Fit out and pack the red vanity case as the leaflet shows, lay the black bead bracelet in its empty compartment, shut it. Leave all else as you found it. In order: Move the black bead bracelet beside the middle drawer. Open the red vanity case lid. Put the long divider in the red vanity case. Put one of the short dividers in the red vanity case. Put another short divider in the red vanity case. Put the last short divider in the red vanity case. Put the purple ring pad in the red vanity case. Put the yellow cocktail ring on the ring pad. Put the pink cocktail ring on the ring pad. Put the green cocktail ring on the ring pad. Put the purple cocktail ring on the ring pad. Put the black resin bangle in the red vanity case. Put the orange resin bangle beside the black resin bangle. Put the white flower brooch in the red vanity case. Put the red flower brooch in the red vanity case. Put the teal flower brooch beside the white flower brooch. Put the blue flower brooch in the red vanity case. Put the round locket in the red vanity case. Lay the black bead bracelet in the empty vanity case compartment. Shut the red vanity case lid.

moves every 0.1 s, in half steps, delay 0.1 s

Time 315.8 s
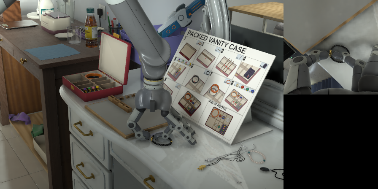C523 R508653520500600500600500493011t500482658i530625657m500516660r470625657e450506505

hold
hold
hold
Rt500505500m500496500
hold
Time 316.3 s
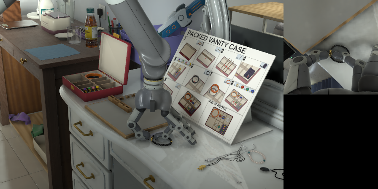C523 R509653520500600500600500493009t500483658i530625657m500516660r470625657e450506505

Rm500496500
Rt500504500m500495500
Rt500499500m500499500
Rt500501499i500496504m500496498r500495504
Rt500501498i500493506m500496497r500493506
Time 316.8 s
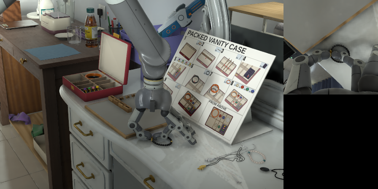C523 R509653520500600500600500493003t500486658i530624658m500512660r470624658e450506505

Rt500503498i500493506m500495497r500493506
Ri500492506m500496499r500492506
Ri500492506r500492506
Ri500492506r500492506
Ri500492505r500492505
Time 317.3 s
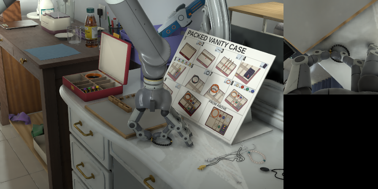C523 R509653520501600500600499493001t500486657i530615665m500511659r470614665e450506505

R499502498501500502500t500503499r500492505
R497498499
R497492499i500492505m500496498r500492505
R500484500i500492505r500492505
R500480500
